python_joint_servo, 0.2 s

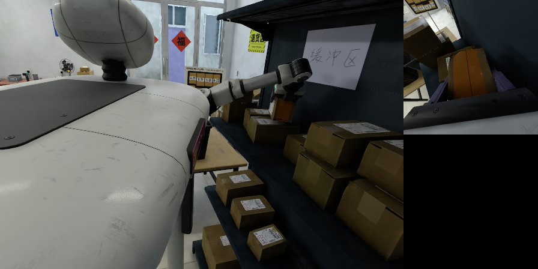R joints 26 118 79 63 120 106 -76, 681 -505 695, 76 -2 -65, -2 -100 1, 81. Torso joints 676. Base. Camera -288 -252 901, 92 10 -39, 13 -99 5
arm.servo_j([0.447, 2.067, 1.386, 1.093, 2.099, 1.850, -1.332])
arm.gripper.move(0.081)
torso.move(0.676)
base.move(0.000, 0.000, 0.000)

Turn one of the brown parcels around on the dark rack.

arm.servo_j([0.556, 2.074, 1.458, 0.956, 2.134, 1.922, -1.392])
arm.gripper.move(0.073)
